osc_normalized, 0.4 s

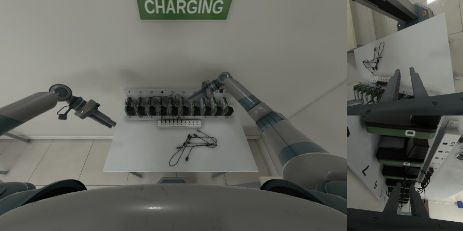R 692 -122 169, 2 71 -70, -100 4 2, 24. L 453 353 221, -15 -55 -82, 0 83 -55, 27. Base. Head 0 56. Camera 127 2 803, 56 0 -83, 0 -100 0

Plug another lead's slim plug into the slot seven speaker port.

[-0.224, -0.100, 0.097, 0.029, 0.457, -0.463, 0.63, -0.001, -0.002, 0.001, 0.000, 0.000, 0.000, 0.58, 0.000, 0.000, 0.000, 0.000, 0.000]
